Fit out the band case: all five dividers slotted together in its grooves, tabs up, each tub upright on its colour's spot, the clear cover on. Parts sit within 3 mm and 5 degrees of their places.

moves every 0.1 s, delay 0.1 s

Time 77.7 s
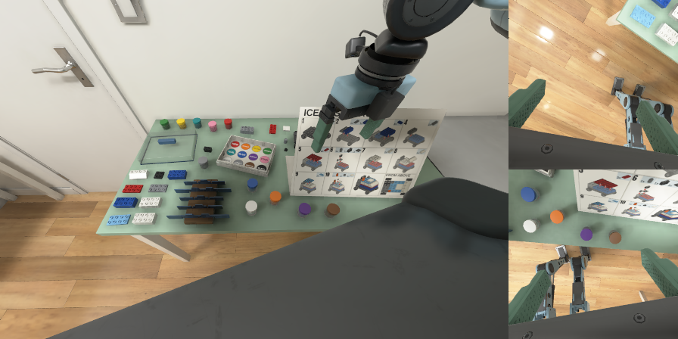C553 R539561313499600500595501533110e607486281 L368567260501600501595499532110e357532185

hold
R500504500 L500504500e498507501
R500512500499500500500e500511503 L500511500499500500500e498519504
R500520500e500519504 L499520500e498529505
R500524501e501523504 L499524500e498532503
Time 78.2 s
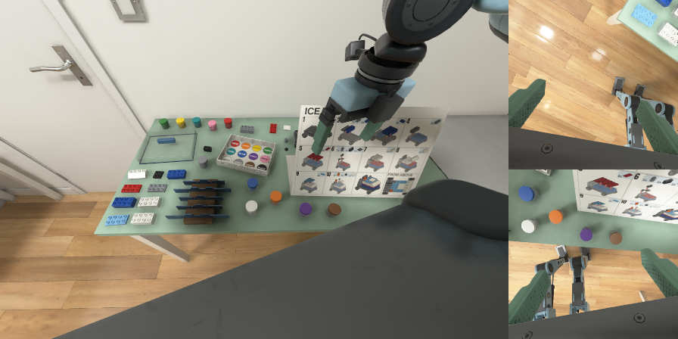C553 R540562311499600499595501533110e607485280 L369569258501600500595499532110e357534184

R500523500e501523503 L499523500e499530501
R500520499e501521502 L500520500e499527502
R500517500e501519501 L500516500e499524502
R500514500e501518499 L500514500e499524502
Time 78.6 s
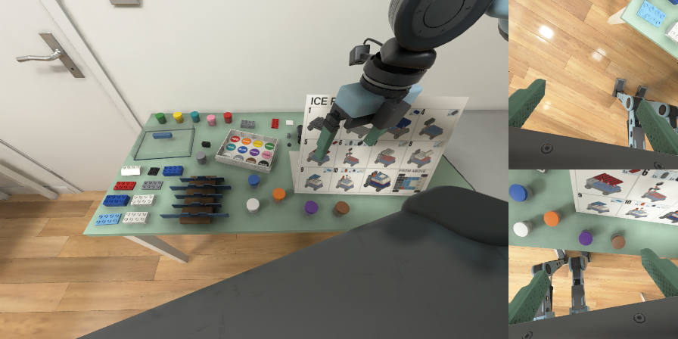C553 R541562309499600499595501533110e609486279 L370569256501600500595499532110e357538183

R500508500501500500500e502515497 L500507500501500501500e499522504
Le500513504
R500499500
hold
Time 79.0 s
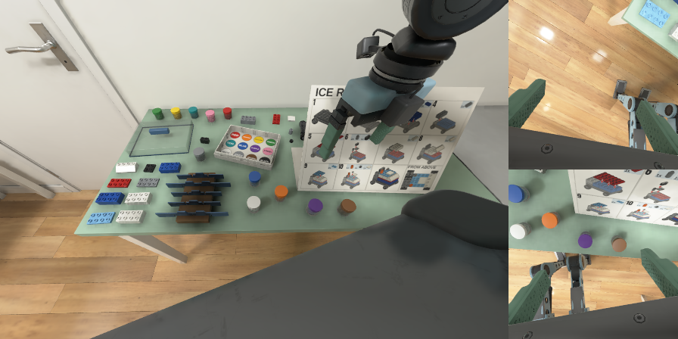C553 R541559308499600500595501533110e610486277 L370566254501600501595499532110e358539183

hold
hold
L500500500 B500499499
B501495494
B502489488
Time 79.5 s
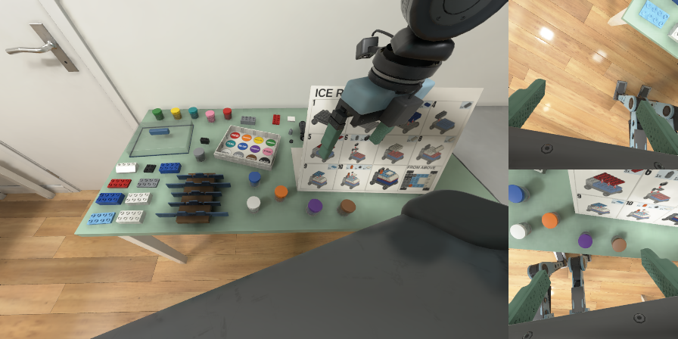C552 R541559308499600500595501533110e611486277 L370566254501600501595499532110e358539184

B503483483
B504477477
B505473472
B505470469
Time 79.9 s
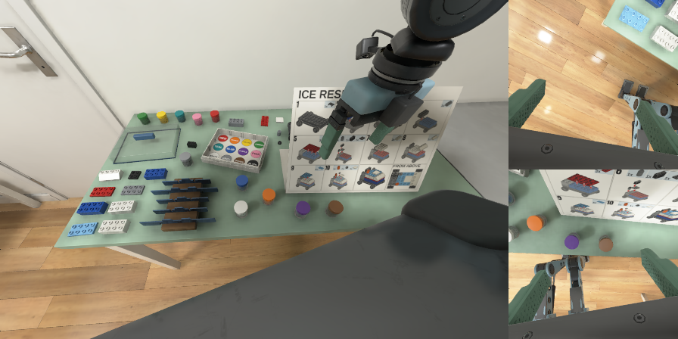C552 R541559308499600500595501533110e610486277 L370566254501600501595499532110e358539183

B505467466
B505466464
B506465463
B506465464
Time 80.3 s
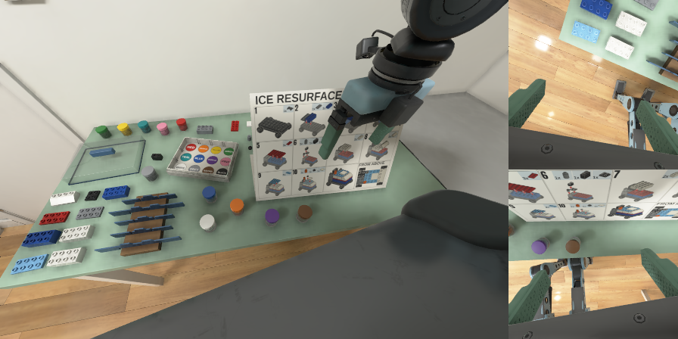C553 R541559308499600500595501533110e612486276 L370566254501600501595499532110e359539186

B505466465
B505469467
B505472471
B504476475
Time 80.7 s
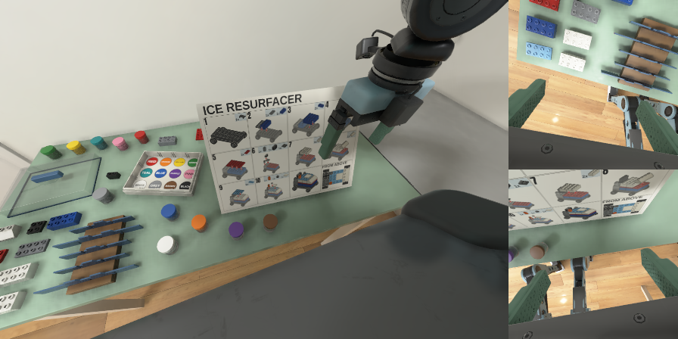C553 R541559308499600500595501533110e609486277 L370566254501600500595499532110e357539183

B503480479
B502486485
B501492491
hold
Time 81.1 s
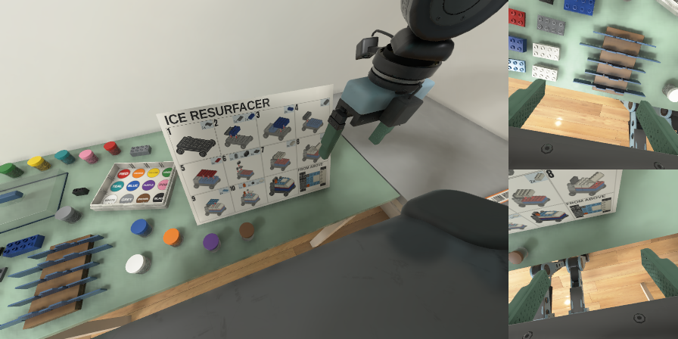C553 R541559308499600500595501533110e609486277 L370566254500600500595499532110e357539182

hold
hold
hold
hold
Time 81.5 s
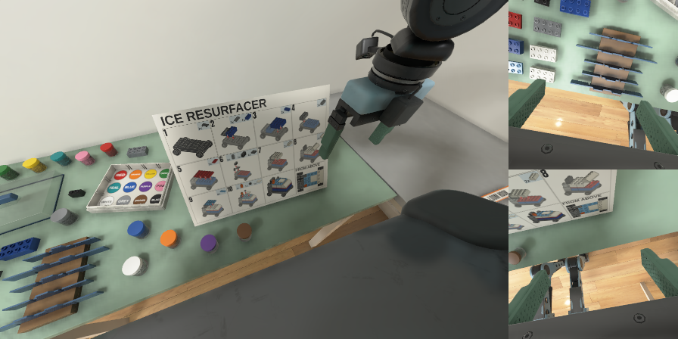C553 R541559308499600500595501533110e610486277 L370566254501600501595499532110e358539183

L502506504500496500460
L503514507500490500460
L503520510500481500460
L504522513500474500460
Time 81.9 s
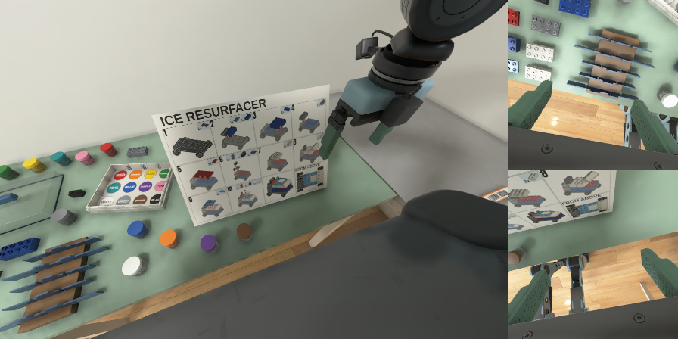C553 R541559308499600500595501533110e610486277 L371570256501600501590499543081e357540184

L505522513501470501460
L505521512501469501463
L504519510500470500500
L504519510500470500500
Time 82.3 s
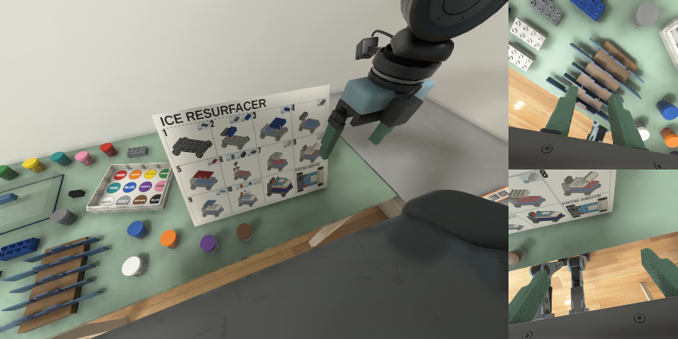C553 R541559308499600500595501533110e610486277 L373580262500600500558500581022e357544189

L503519510501469500500
L504519510501469500500
L504518510501470500500
L504519511500469500500
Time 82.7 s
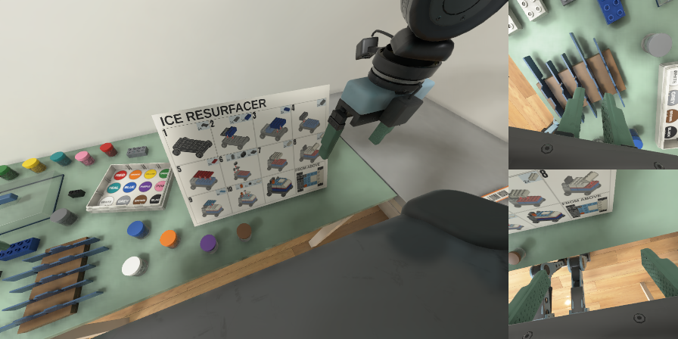C553 R541559308499600500595501533110e610486277 L375588266500600500520500598022e357548192

L504521512500469501500e500507510
L505522513501471501500
L504519511501476500500
L503516508500483500500
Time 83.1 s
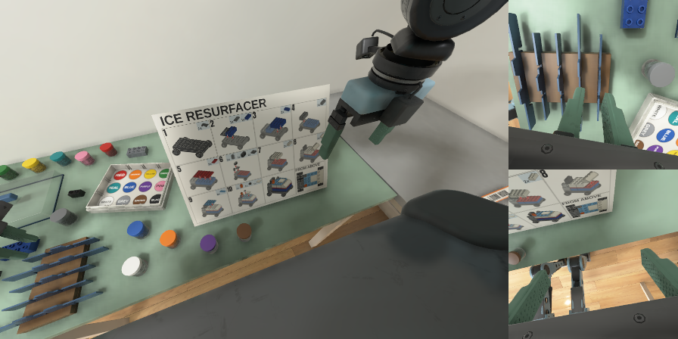C553 R541559308499600500595501533110e610486277 L377598272500600500472500596022e357551197

L502509504500491500500
hold
hold
hold
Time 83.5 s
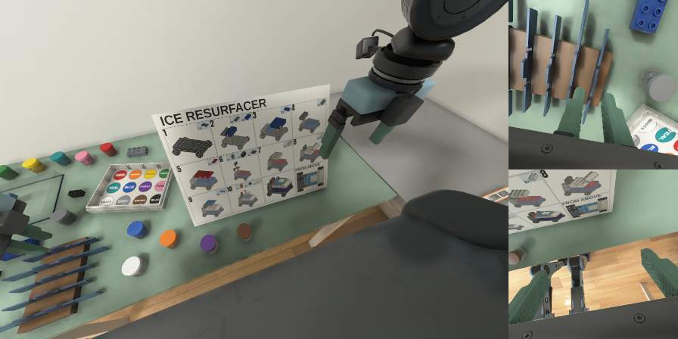C553 R541559308499600500595501533110e610486277 L377600273500600500465500594022e358552198

hold
L499505500
L499511500500501499500
L499519500
L500524500501500499500
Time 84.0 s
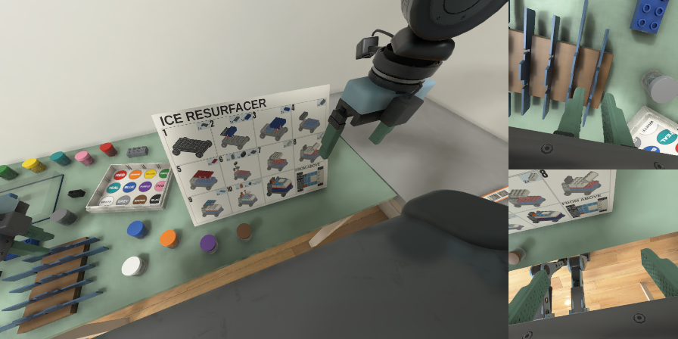C553 R541559308499600500595501533110e610486277 L377605273501600500465500594022e358553198

L500521500
L500514500
hold
L500502500
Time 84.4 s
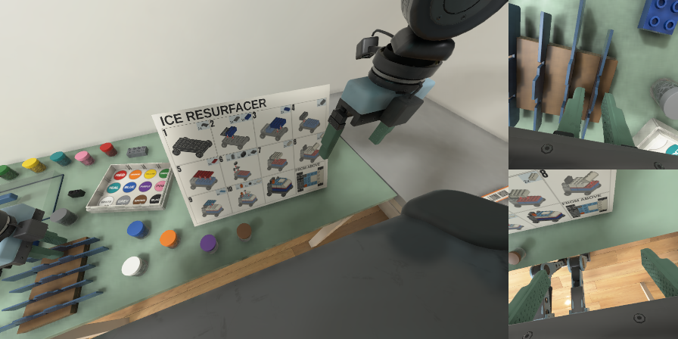C553 R541559308499600500595501533110e610486277 L377612273501600501465500594022e358555197

L500500500500501500478
hold
L500500500
hold
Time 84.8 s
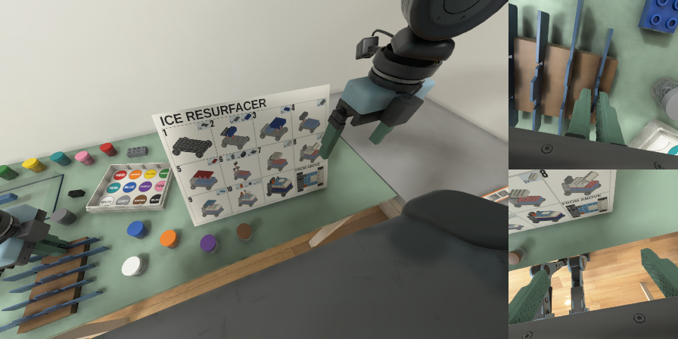C553 R541559308499600500595501533110e610486277 L377612273501600501466500594003e358555197

hold
hold
L500493500
L500484501500499500500
L503472504500497500500
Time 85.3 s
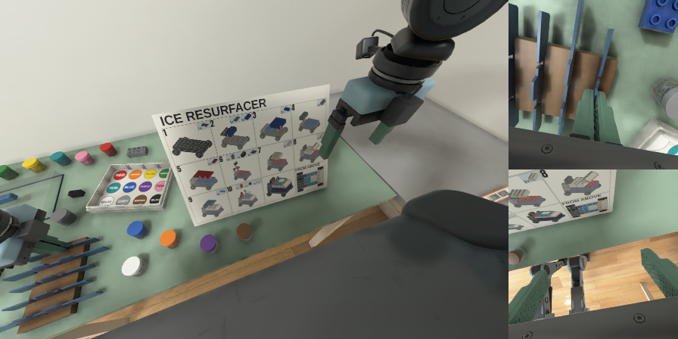C553 R541559308499600500595501533110e610486277 L377608273501600501465500594002e358554197

L508465510500494500500
L517473524500485500500
L526487537500476500500
L530496542500471501500e512511551
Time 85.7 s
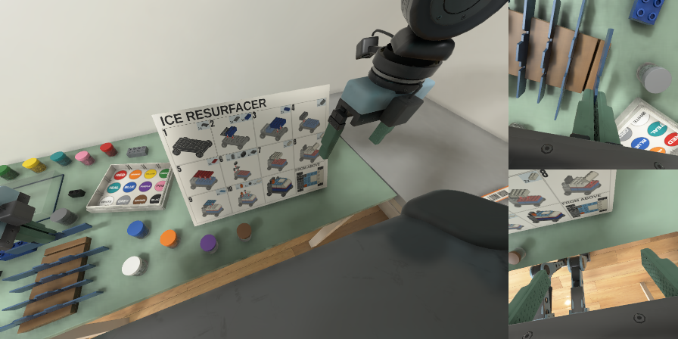C552 R541559308499600500595501533110e610486277 L383597281502600501450500587002e360556210

L529499540500468501500
L528500538501467501500e515504543
L527501537501467500500e516499540
L527501537501468500500e519500539
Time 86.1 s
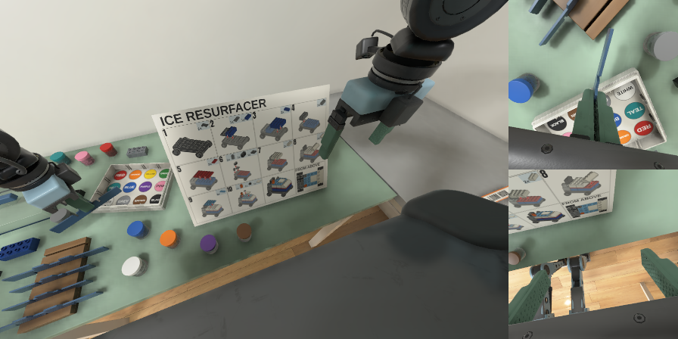C553 R541559308499600500595501533110e610486277 L396597298500600500416500554002e366558230

L528503539501468500500e522498540
L529508539500470501500e524496539
L528509538500473500500
L522509529501481500500
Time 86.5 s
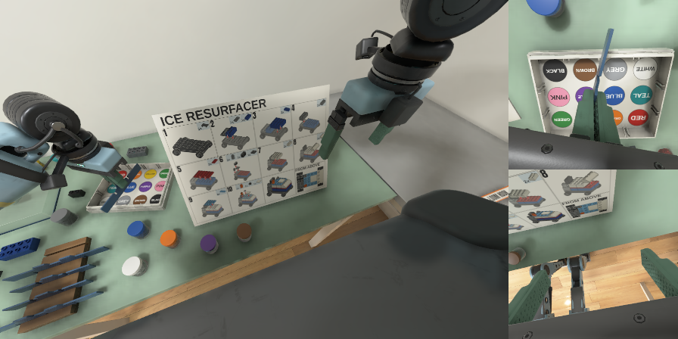C553 R541559308499600500595501533110e610486277 L410600317500600499400500505002e377558248

L513506518501489500500
L506503508501495500500
hold
L500500500
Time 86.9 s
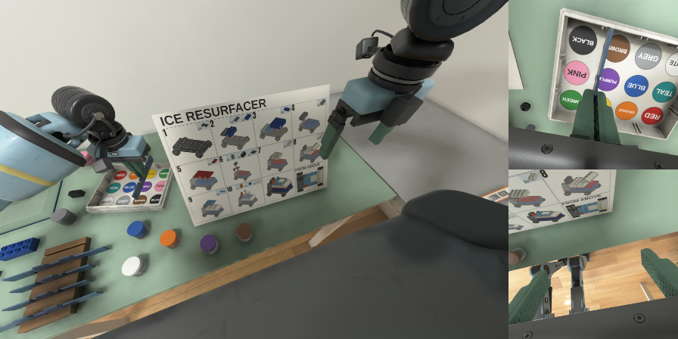C553 R541559308499600500595501533110e610486277 L413601322500600500400500495002e381558252

hold
L500501500
L501505499
L502510498
L501512498
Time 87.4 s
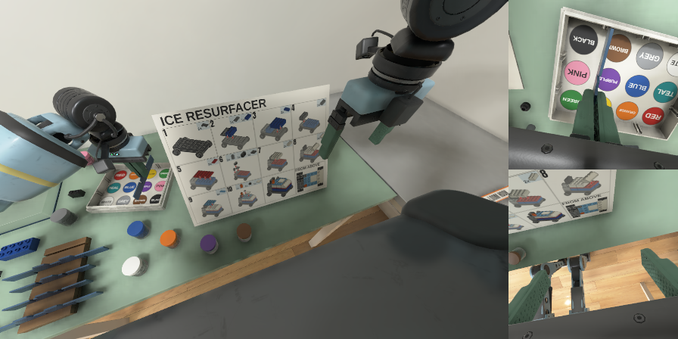C553 R541559308499600500595501533110e610486277 L414603322500600500400500495002e382560252

L500512499500501499500
L500512500
L500511500
L501510500
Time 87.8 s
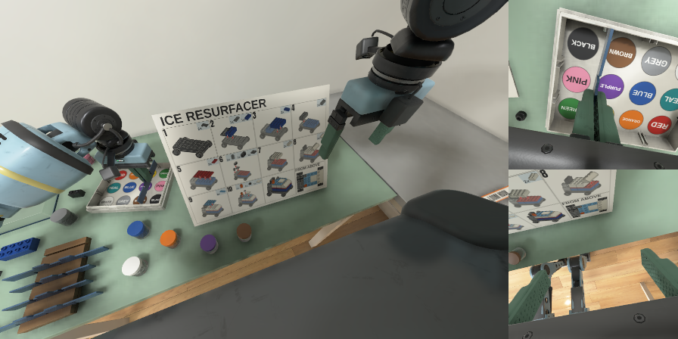C553 R541559308499600500595501533110e610486277 L414608321501600500400501496002e382562251

L500510500
L500510500
L500508500
L500504500
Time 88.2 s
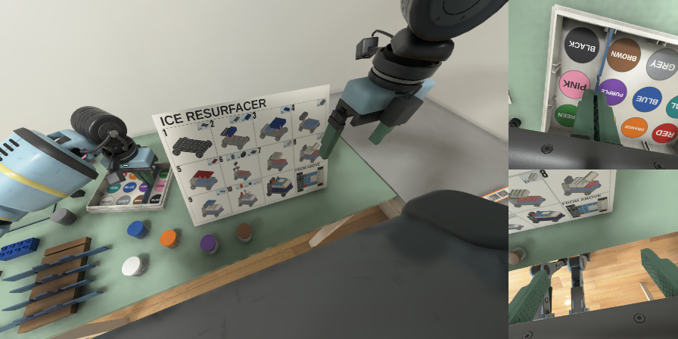C553 R541559308499600500595501533110e610486277 L414613321501600500400501496002e382564251

L500503500
hold
hold
L500500500
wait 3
L500500500500500500516
hold
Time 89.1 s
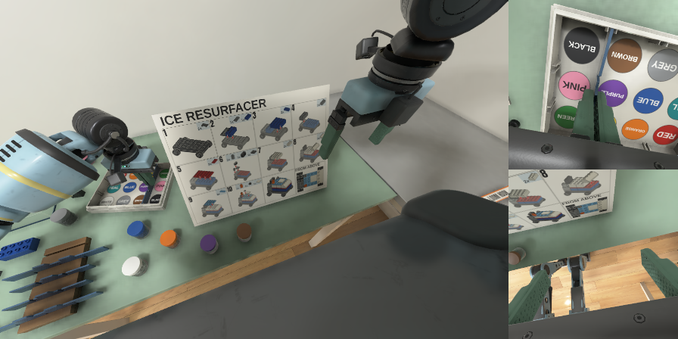C553 R541559308499600500595501533110e610486277 L414613321501600500400501496002e382564251

hold
hold
L500498500
L500492500
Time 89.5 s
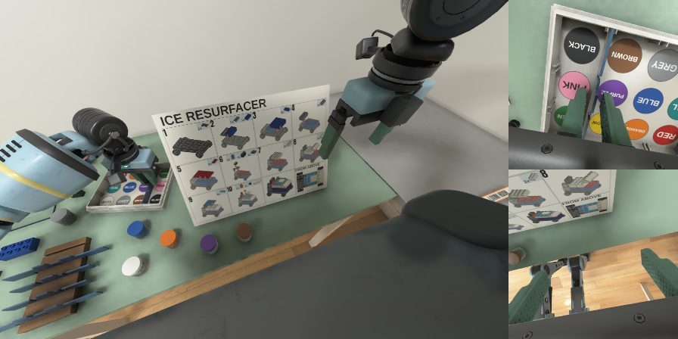C553 R541559308499600500595501533110e610486277 L414613321501600500400501496018e382563251

L498484496500502500504
L493475486500507500500
L487473474500513500500
L481482462500520500500
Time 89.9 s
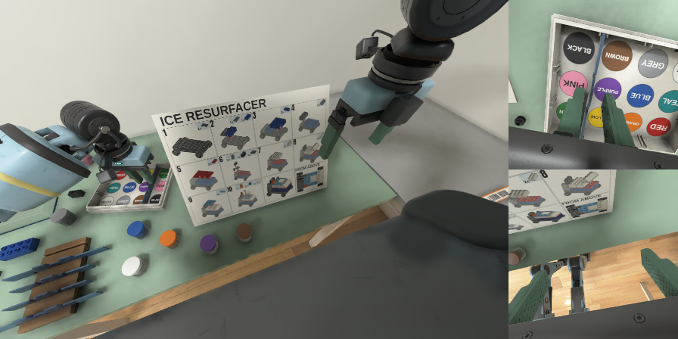C553 R541559308499600500595501533110e610486277 L412604317501600500400501503022e377559246

L477493453499525500500
L475499450499529500500
L476500451500532500500
L476501450499533499500
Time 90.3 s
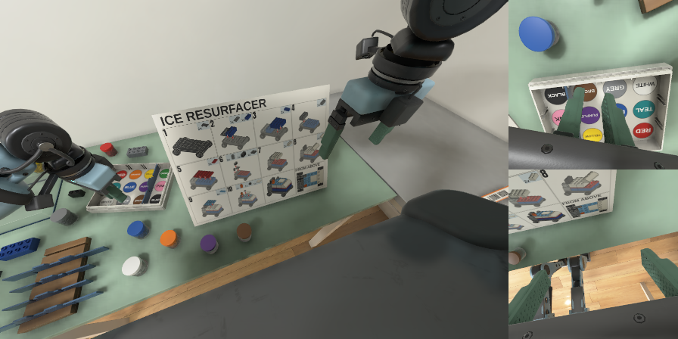C553 R541559308499600500595501533110e610486277 L402601297500600501409500542022e364557226

L476500450499532499500
L476501450499532500500
L476502451499530500500
L477503453499526499500
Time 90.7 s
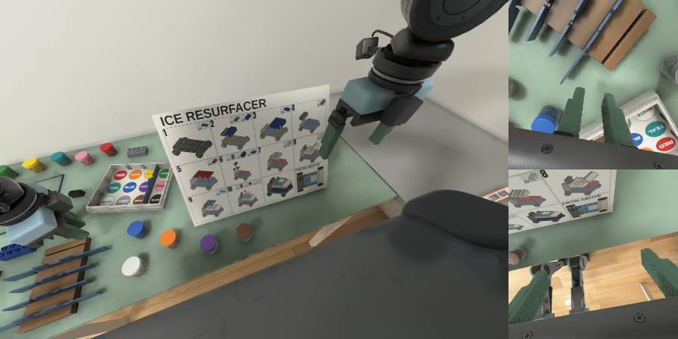C552 R541559308499600500595501533110e610486277 L390601273501600501444500583022e358551202

L479503457500522499500
L485503469500515500500
L492502482499508500500
L497501492499503500500
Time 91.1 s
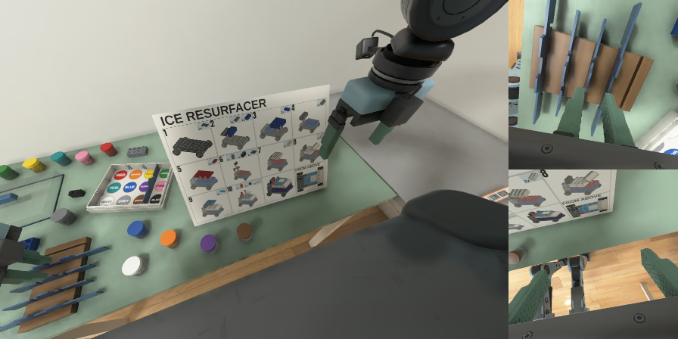C552 R541559308499600500595501533110e610486277 L383603260501600501464499593022e358545185

hold
hold
L499504501
L499509501
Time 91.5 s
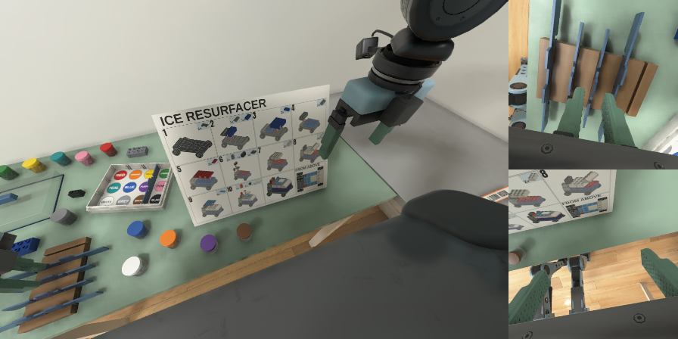C553 R541559308499600500595501533110e610486277 L382603258501600501465500594022e358545184

L499516501
L500519500
L500516500
L500511500
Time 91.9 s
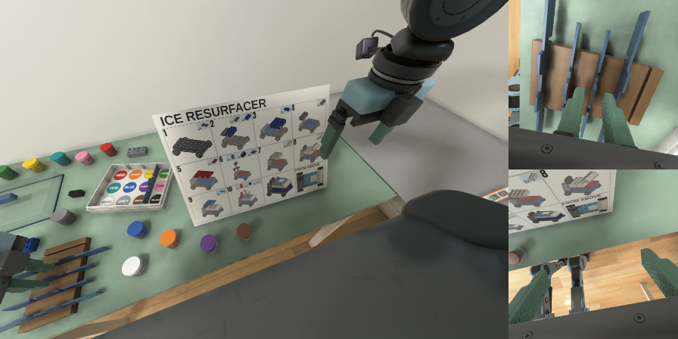C553 R541559308499600500595501533110e610486277 L382610258501600500465500594022e358546185

L500506500
hold
hold
L500499500500500500478
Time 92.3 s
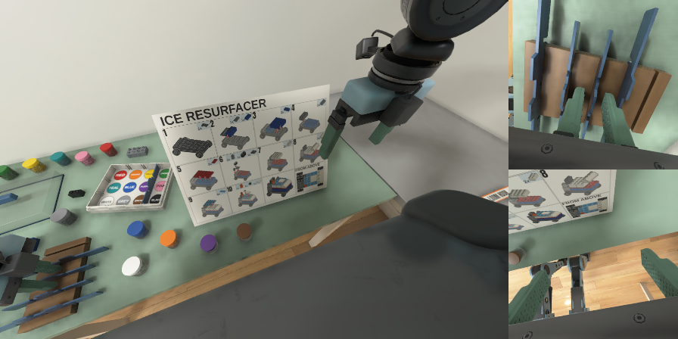C553 R541559308499600500595501533110e610486277 L382612258501600500465500594022e358547185

hold
hold
hold
hold
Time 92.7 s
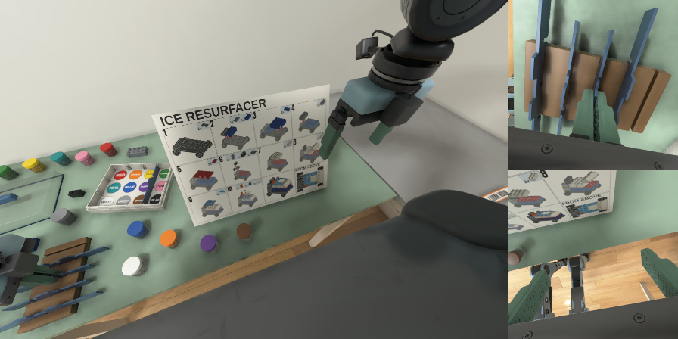C553 R541559308499600500595501533110e610486277 L382612258501600500465500594002e358547185

hold
L500493500
L500483501
L501471506500497500500
L504465513500494500500
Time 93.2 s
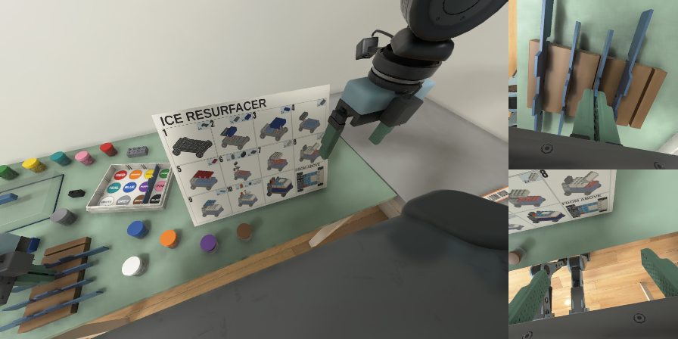C553 R541559308499600500595501533110e610486277 L382607259501600500465500594002e357546185

L509475530500486500500e498507533
L513488546500477501500e500514552
L515496552500471501500
L516499552500468500500
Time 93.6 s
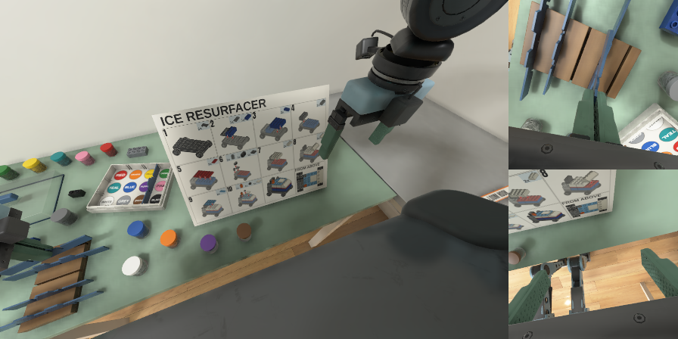C553 R541559308499600500595501533110e610486277 L387597274501600500441500581002e358551205

L515500550501467501500
L515501548501467501500
L515502549501468501500
L515504551501468501500
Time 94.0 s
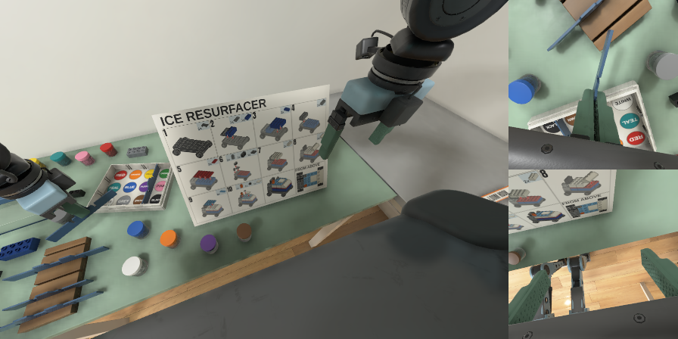C552 R541559308499600500595501533110e610486277 L394597299500600500407500537002e365556228

L515507550501470500500
L514510546501474500500
L511510536501482501500
L506507523501490501500
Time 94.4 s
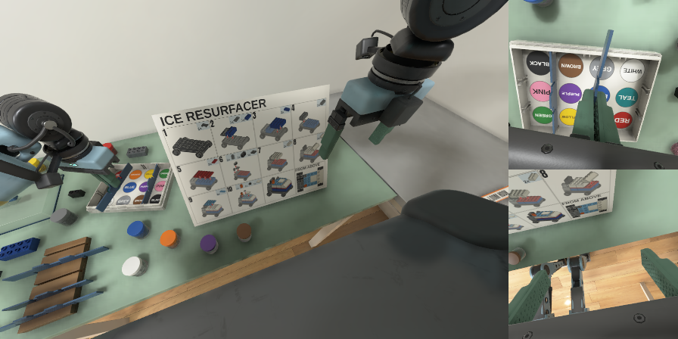C553 R541559308499600500595501533110e610486277 L400601316500600499400500502002e376558245

L502504511501495500500
hold
hold
hold
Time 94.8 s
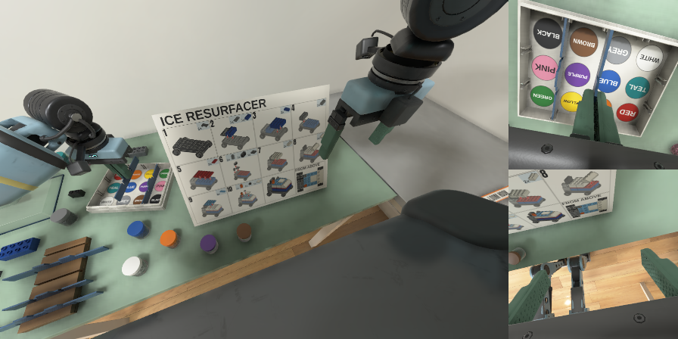C553 R541559308499600500595501533110e610486277 L401602321500600500400500495002e378559248

L500505499
L500510499500500499500
L500512500
L500511500
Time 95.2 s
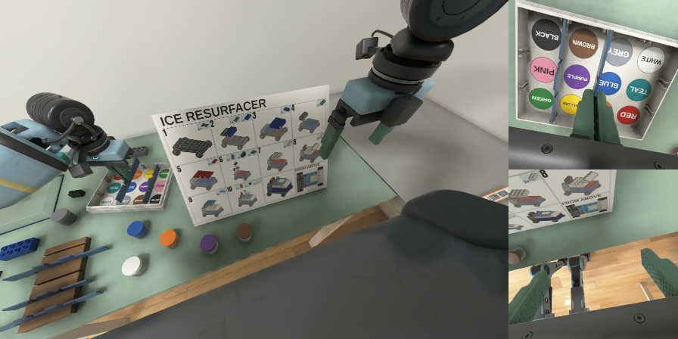C553 R541559308499600500595501533110e610486277 L401606321501600500400501495002e378560247

L500510500
L500510500
L500510500500500499500
L500510500
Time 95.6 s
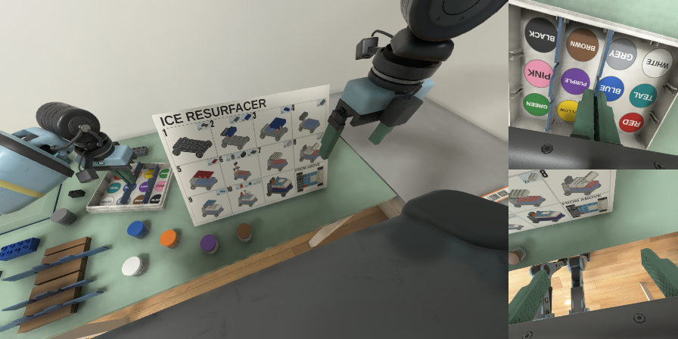C553 R541559308499600500595501533110e610486277 L401610321501600500400501495002e378562246

L500509500
L500508500
hold
hold
